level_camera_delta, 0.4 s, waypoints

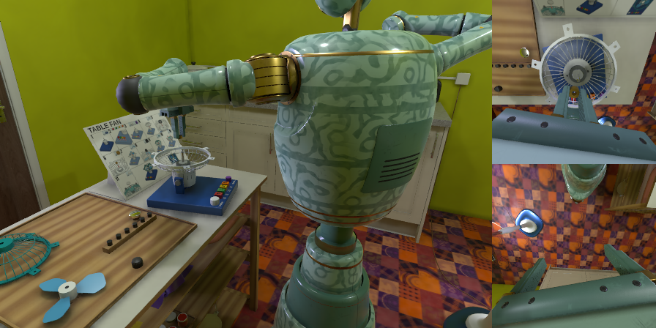R 529 172 1196, 0 100 0, -99 -1 13, 110. L -233 321 1044, 1 100 0, 61 0 79, 18. Base. Camera 573, 0 38 92, 100 0 0

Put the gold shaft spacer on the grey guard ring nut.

R500500500 L503512510501500500482 B500500500
